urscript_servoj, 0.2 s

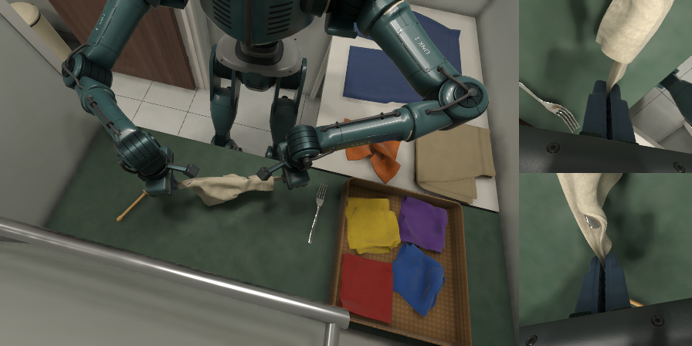R joints 55 32 -58 96 62 -103 -52, 473 -151 901, 0 1 -100, 97 26 0, 3. L joints 81 44 -97 114 79 -80 6, 395 154 895, 0 -1 -100, -91 -41 1, 2. Torso joints 421. Base. Camera 638 89 1530, -36 -2 -93, -17 99 5
servoj([0.9664, 0.5510, -1.0178, 1.6739, 1.0797, -1.7914, -0.9085]) # right
rq_move(248) # right
servoj([1.4168, 0.7694, -1.7004, 1.9935, 1.3782, -1.3917, 0.1026]) # left
rq_move(251) # left
set_torso([0.421])
set_base([0.000, 0.000, 0.0000])

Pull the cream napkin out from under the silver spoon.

servoj([0.9521, 0.5515, -1.0263, 1.6640, 1.0653, -1.7719, -0.9160]) # right
rq_move(245) # right
servoj([1.3979, 0.7677, -1.7102, 1.9840, 1.3571, -1.3763, 0.1003]) # left
rq_move(255) # left
set_base([0.000, 0.000, 0.0001])
